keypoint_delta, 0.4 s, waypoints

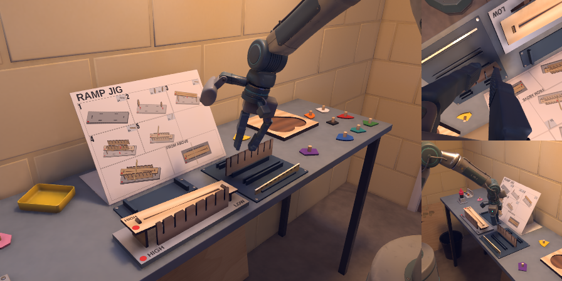R 87 393 824, -22 98 1, -98 -22 4, 22. Camera 505, 1 42 91, 100 -1 0

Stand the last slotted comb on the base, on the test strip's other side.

R525504566493492442506501485
